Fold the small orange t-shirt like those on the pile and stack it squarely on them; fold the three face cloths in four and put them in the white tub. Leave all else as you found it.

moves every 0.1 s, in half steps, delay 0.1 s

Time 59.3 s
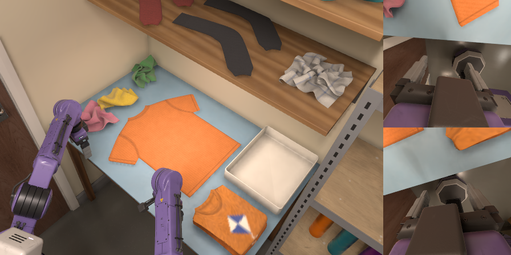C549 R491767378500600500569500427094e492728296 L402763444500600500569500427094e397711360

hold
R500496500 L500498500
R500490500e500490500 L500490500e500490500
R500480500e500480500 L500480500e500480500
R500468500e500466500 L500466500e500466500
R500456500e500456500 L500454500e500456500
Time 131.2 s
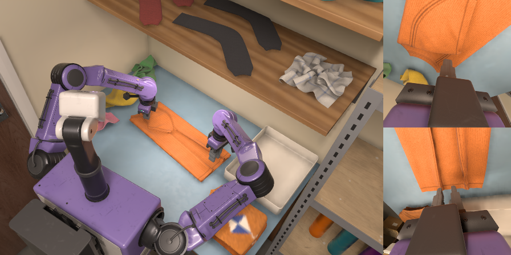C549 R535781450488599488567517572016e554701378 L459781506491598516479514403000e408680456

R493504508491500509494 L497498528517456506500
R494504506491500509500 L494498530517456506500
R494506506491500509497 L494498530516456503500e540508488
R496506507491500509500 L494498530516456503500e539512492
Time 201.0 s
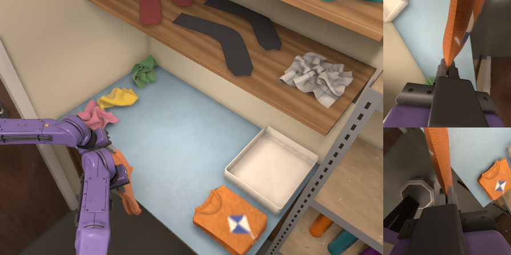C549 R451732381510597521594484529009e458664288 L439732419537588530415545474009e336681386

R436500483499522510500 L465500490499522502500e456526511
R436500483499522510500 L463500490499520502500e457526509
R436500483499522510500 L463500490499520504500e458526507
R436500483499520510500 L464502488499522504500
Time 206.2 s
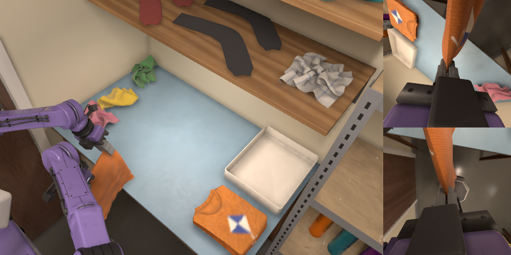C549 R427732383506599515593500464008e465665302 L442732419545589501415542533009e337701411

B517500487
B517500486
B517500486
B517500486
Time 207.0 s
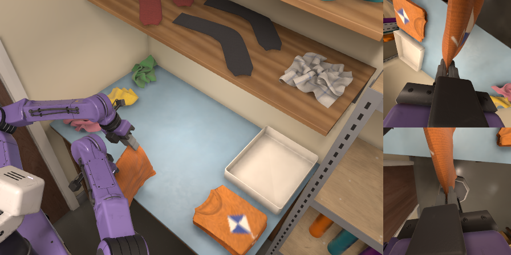C549 R445732390507599515590500456008e476665307 L463732425545589498418542540009e357701426

B518500486
B518500486
B517500486
B517500486
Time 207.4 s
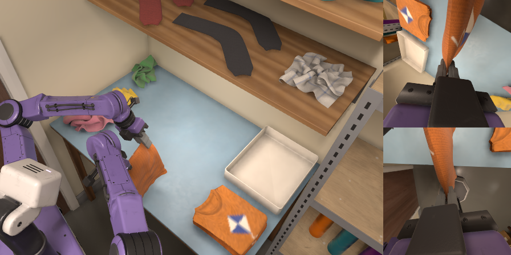C549 R455732394508599515588500453008e482665309 L474732428545589496420542543009e368701433

B518500486
B518500487
B517500487
B516500487
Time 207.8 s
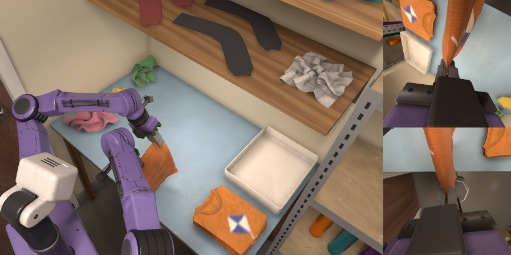C549 R464732396509599514586500449008e488665310 L484732430544589494422542546009e379701439

B516500487
B516500487
B516500488
B515500488
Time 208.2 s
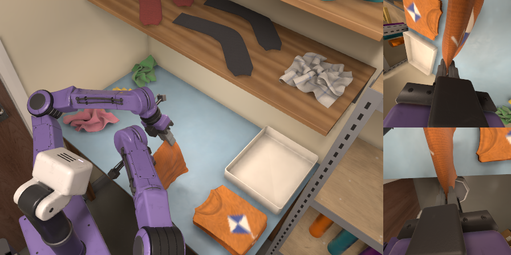C549 R473732398509599514584500446008e494665312 L494732431544589493424542549009e390701444

B515500488
B514500489
B514500490
B513500490
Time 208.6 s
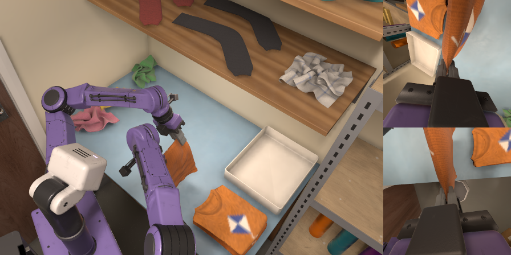C549 R481732400510599514582500443008e499665313 L503732432544589491425542552009e399701449

B512500490
B512500491
B511500491
B511500492
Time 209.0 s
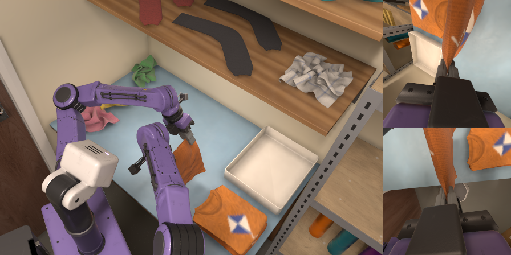C549 R488732401510599513581500441008e503665314 L511732433544589490427542554009e407701452

L500500500 B510500493
B509500493
B508500493
B508500494
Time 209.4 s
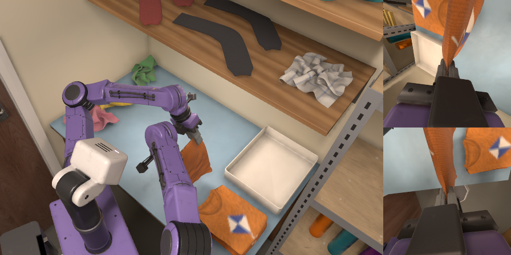C549 R493732402510599513579500439008e506665314 L517732433543589489428542555009e413701455

B507500495
B506500496
B505500496
B504500497
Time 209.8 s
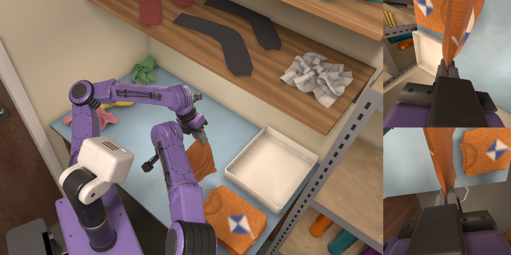C549 R497732403510599513578500438008e508665314 L521732433543589488429542556009e418701456

B503500498
B503500498
hold
hold
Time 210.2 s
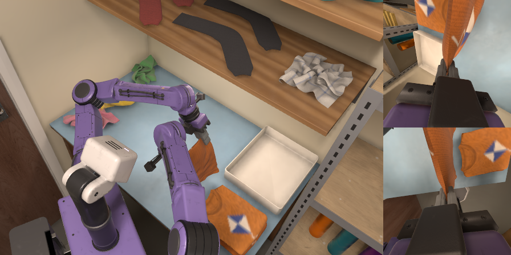C549 R499732403511599513578500437008e509665314 L523732433543589488429542557009e419701457

hold
hold
hold
hold
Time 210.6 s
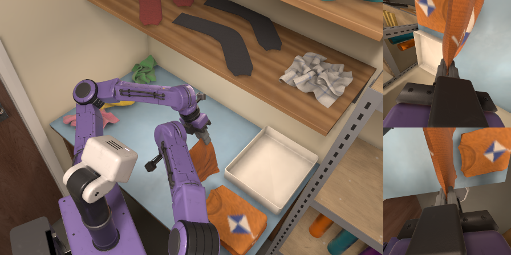C549 R499732403511599513578500437008e509665314 L523732433543589488429542557009e419701457

hold
hold
hold
hold
hold
hold
hold
L501500498
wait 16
R503500497 L503500497502502501500
R505500491 L504500493503502503500
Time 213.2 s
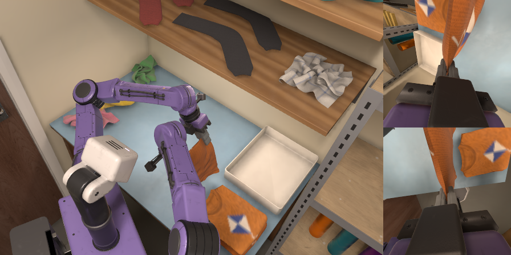C549 R499732403511599513578500437008e509665314 L523732433543589488429542557009e420701457

R511502485 L511502487506502506500
R516502478500502500500 L516504478509500509500
R520504473 L522506472512502515500
R523506468 L526508467514502515500
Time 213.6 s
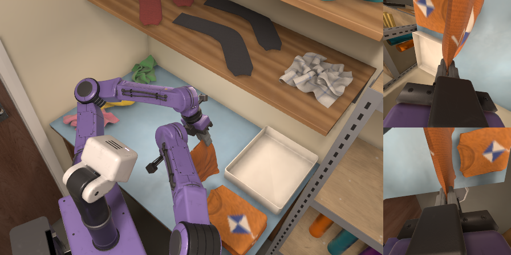C549 R500733401511599513578500437008e511664312 L525733431540591490428537559009e424696456

R526510467500502500500 L528510467515502518500
R528512467 L530512468515502518500
R529514470 L531514470513502517500
R530514472500502500500 L530516472514502515500
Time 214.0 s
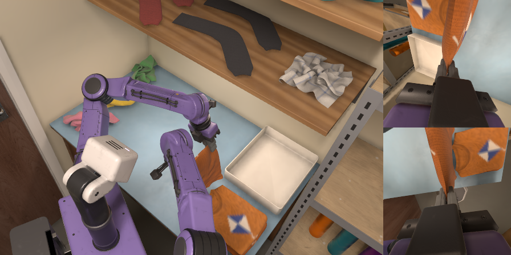C549 R505734396511599513577500437008e513663307 L530734426531595497425526562009e434688452

R530518474 L530518472513502513500
R530522474e524502479 L530520474511500512500
R530524474 L532522475511500510500
R530526474 L531524477509500509500
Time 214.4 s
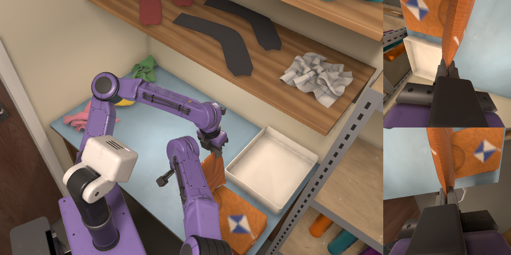C549 R509737392511599513577500436008e517663304 L534737422523597503424516563009e443683447

R529526476 L531526477508500509500
R529526476502500501500 L529528476506500506500
R529526476 L529526476506500506500
R529528476501502503500 L527528475
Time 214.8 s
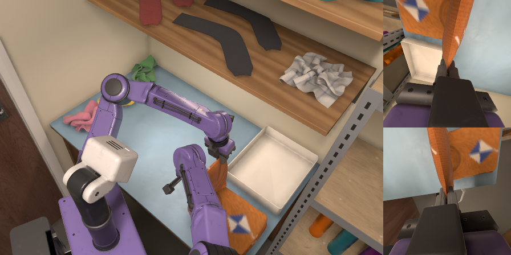C549 R514741388511599513577500436008e520664300 L539741418519598507423510564009e451681443

R527528475501502503500 L529528476504500506500
R527528477503502503500 L527528477e544506483
R524526479 L526526479505500504500
R523524482 L521524482
